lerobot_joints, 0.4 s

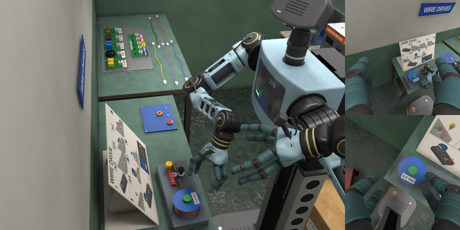R joints 55 0 -81 108 35 -97 152, 352 141 200, 37 23 -90, 55 -84 1, 79, tips 18 -48 131, 19 48 131, -19 48 131, -19 -48 131. L joints -23 57 84 138 -67 90 -83, 328 332 511, 74 -44 -51, -45 -89 10, 112, tips 19 66 131, 19 -66 131, -19 -66 131, -19 66 131. Torso joints 785. Base. Camera 596 837 1056, -15 -77 -62, -98 18 1
{"right_j1.pos": 55.4, "right_j2.pos": -0.3, "right_j3.pos": -80.7, "right_j4.pos": 107.7, "right_j5.pos": 34.5, "right_j6.pos": -96.5, "right_j7.pos": 151.8, "right_grip.pos": 71, "right_thumb_x.pos": 18.4, "right_thumb_y.pos": -47.8, "right_thumb_z.pos": 131.3, "right_index_x.pos": 18.6, "right_index_y.pos": 47.7, "right_index_z.pos": 131.4, "right_middle_x.pos": -18.6, "right_middle_y.pos": 47.9, "right_middle_z.pos": 131.4, "right_ring_x.pos": -18.6, "right_ring_y.pos": -47.6, "right_ring_z.pos": 131.3, "left_j1.pos": -22.6, "left_j2.pos": 57.4, "left_j3.pos": 83.8, "left_j4.pos": 138.5, "left_j5.pos": -66.6, "left_j6.pos": 89.8, "left_j7.pos": -82.6, "left_grip.pos": 100, "left_thumb_x.pos": 18.6, "left_thumb_y.pos": 66.1, "left_thumb_z.pos": 131.0, "left_index_x.pos": 18.6, "left_index_y.pos": -66.1, "left_index_z.pos": 131.0, "left_middle_x.pos": -18.6, "left_middle_y.pos": -66.1, "left_middle_z.pos": 131.0, "left_ring_x.pos": -18.6, "left_ring_y.pos": 66.2, "left_ring_z.pos": 131.0, "t1.pos": 784.8, "forward.pos": 0.0, "left.pos": 0.0, "turn_left.pos": 0.0}

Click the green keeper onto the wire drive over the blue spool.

{"right_j1.pos": 54.2, "right_j2.pos": -1.5, "right_j3.pos": -82.3, "right_j4.pos": 110.6, "right_j5.pos": 33.5, "right_j6.pos": -99.4, "right_j7.pos": 154.8, "right_grip.pos": 72, "right_thumb_x.pos": 18.4, "right_thumb_y.pos": -48.1, "right_thumb_z.pos": 131.3, "right_index_x.pos": 18.6, "right_index_y.pos": 48.1, "right_index_z.pos": 131.4, "right_middle_x.pos": -18.6, "right_middle_y.pos": 48.3, "right_middle_z.pos": 131.3, "right_ring_x.pos": -18.6, "right_ring_y.pos": -48.0, "right_ring_z.pos": 131.3, "left_j1.pos": -22.7, "left_j2.pos": 57.1, "left_j3.pos": 83.6, "left_j4.pos": 138.6, "left_j5.pos": -66.8, "left_j6.pos": 89.7, "left_j7.pos": -82.7, "left_grip.pos": 100, "left_thumb_x.pos": 18.6, "left_thumb_y.pos": 66.1, "left_thumb_z.pos": 131.0, "left_index_x.pos": 18.6, "left_index_y.pos": -66.2, "left_index_z.pos": 131.0, "left_middle_x.pos": -18.6, "left_middle_y.pos": -66.2, "left_middle_z.pos": 131.0, "left_ring_x.pos": -18.6, "left_ring_y.pos": 66.2, "left_ring_z.pos": 131.0, "t1.pos": 785.9, "forward.pos": 0.0, "left.pos": -0.2, "turn_left.pos": 0.0}
